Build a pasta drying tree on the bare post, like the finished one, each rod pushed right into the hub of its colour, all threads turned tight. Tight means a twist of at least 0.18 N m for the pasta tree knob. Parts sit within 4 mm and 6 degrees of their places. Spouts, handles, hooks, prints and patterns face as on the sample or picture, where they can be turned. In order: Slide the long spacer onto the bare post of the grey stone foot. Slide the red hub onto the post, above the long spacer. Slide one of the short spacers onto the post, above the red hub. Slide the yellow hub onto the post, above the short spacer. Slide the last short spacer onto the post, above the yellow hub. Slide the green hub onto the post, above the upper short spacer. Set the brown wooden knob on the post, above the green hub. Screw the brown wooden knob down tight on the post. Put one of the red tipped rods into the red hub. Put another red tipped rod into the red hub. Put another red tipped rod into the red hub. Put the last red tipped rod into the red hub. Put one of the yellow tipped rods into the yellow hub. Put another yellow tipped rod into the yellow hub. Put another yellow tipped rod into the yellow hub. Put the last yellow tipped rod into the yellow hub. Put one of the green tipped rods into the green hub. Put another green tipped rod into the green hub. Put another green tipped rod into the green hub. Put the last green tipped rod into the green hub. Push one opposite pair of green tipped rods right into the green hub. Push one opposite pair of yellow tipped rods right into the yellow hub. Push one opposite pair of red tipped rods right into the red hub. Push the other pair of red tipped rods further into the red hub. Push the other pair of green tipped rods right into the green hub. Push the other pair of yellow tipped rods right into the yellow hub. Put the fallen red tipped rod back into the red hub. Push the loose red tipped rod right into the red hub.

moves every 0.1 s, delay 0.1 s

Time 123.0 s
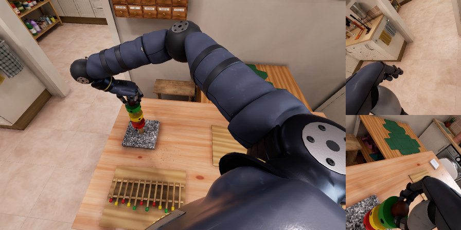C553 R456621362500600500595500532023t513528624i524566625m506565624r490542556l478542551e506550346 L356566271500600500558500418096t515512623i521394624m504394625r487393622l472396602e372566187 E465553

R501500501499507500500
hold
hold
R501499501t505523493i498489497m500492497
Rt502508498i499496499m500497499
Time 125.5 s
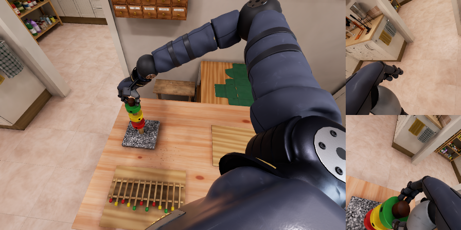C553 R455621362500600500408500539037t515520624i524572625m506573626r490540566l478539560e550538352 L356566271500600500558500418096t515512623i521394624m504394625r487393622l472396602e371566187 E465553

hold
hold
R501499500t500504500i499496500m500495500
R501499500499500500500t500511500i499489500m500488500
Rt500511500
R500500500500502499500t500506500i500499500m500499499
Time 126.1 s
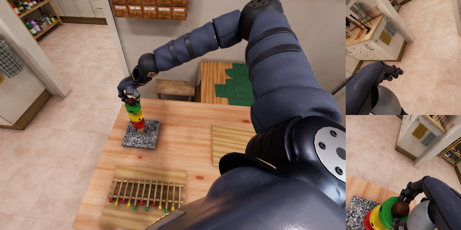C553 R456621362500600500407500537029t515524624i524568625m506568626r490540566l478539560e551538352 L356566271500600500558500418096t515512623i521394624m504394625r487393622l472396602e371566187 E465553

R501501499500515499500t501509497i499496498m500495497r500500499l501501499
R501501499500528499500t502521493i498490496m500490495r500500497l501500497
R501501500500538500500t504528489i498484495m500484493l501500497
R500500500500544500500r500500497l501500497e476506502
R500500500500546500500t504528490i498483495m499483494r500500497l501500497
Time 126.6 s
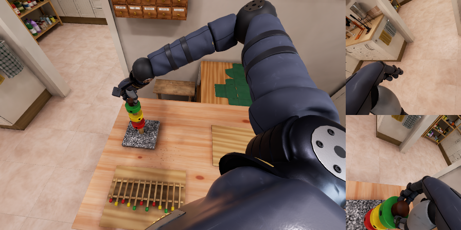C553 R456621362501600499421501562024t514528624i524567625m506567625r490540564l479539558e548541353 L356566271500600500558500418096t515512623i521394624m504394625r487393622l472396602e371566187 E465553

R500500500501546500500r500500497e461502499
R500500500500546499500t504528489r500500497l500500498
R500501500500546499500
R500501500500546499500t504529489m500485494r500501497l500500498e462509494
R500500500500546500500
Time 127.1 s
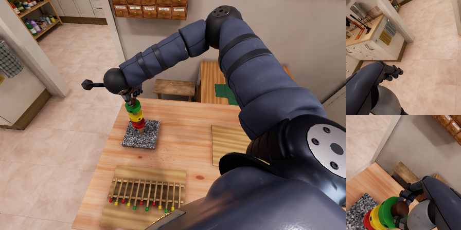C553 R456620362500600500505500600023t515527624i525565625m506565626r490540560l479539554e529544353 L356566271500600500558500418096t515512623i521394624m504394625r487393622l472396602e371566187 E465553

R500500500500546500500
R500501500500546499500r499501499l500501499e471513491
R500501500500546499500e470503489 Le500497497
R500501500500545500500e472495488
R500500500500540500500r500501499l500501499e478498489 Le500504501
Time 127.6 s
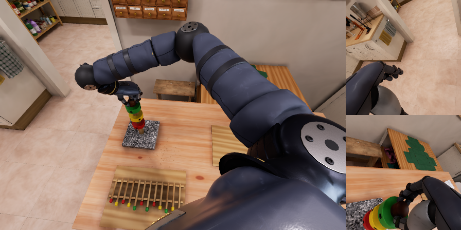C553 R456621362500600500580500560023t515527624i525565625m506565626r490541557l479540552e511549348 L356566271500600500558500418096t515512623i521394624m504394625r487393622l472396602e371566186 E465553

R500501500500534500500
R501500500500520500500
Rr500502499l500501500
hold
hold
